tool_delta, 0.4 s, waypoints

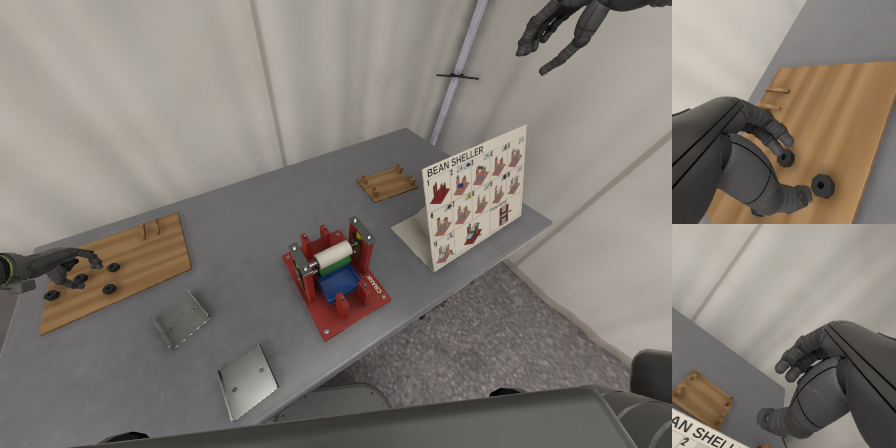R 315 108 433, -12 96 27, -41 -29 86, 35, tips 12 15 104, 18 63 105, 3 63 105, -11 64 102, -23 65 92. L -591 497 258, 1 100 -1, -2 -1 -100, 39, tips 13 -14 104, 20 -65 105, 5 -65 105, -8 -34 55, -18 -33 50. Base. Camera 1335, 0 77 64, 100 0 0

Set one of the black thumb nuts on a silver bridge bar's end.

R500500500500500500501t500500500i500500500m500500500r500501500l500500500 L492500574501499494499t500500500i500499500m500499500l501500499 B500500500
